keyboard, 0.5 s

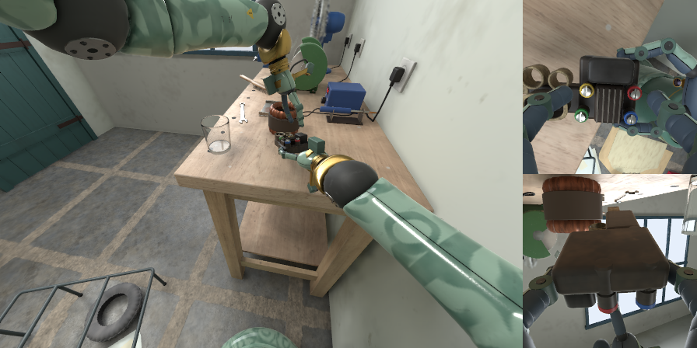R 75 216 326, -25 26 93, -96 5 -28, 50, tips 0 -30 96, 0 31 97. L 73 168 357, 37 91 -20, 23 -29 -93, 42, tips 0 27 97, 0 -26 97. Camera 313, 0 67 74, 100 0 0

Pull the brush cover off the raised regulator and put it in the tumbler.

R> a1 x14
